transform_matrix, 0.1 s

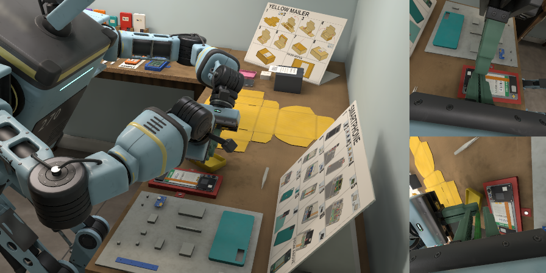R 526 -11 118, 4 66 -75, -5 -75 -66, 22. L 528 16 102, -5 -71 -70, -100 6 1, 1. Base. Camera 728 -940 676, -19 86 -48, 97 24 4
right matrix: 0.998 -0.050 0.035 0.526 -0.061 -0.751 0.657 -0.011 -0.007 -0.658 -0.753 0.118; gripper: 0.022
left matrix: -0.037 -0.998 -0.047 0.528 -0.697 0.059 -0.715 0.016 0.716 0.006 -0.698 0.102; gripper: 0.001
base: 0.000 0.000 0.000

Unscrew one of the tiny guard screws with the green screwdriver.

right matrix: 0.998 -0.051 0.036 0.526 -0.063 -0.751 0.657 -0.011 -0.006 -0.658 -0.753 0.118
left matrix: -0.037 -0.998 -0.047 0.528 -0.697 0.059 -0.715 0.016 0.717 0.006 -0.697 0.102; gripper: 0.000
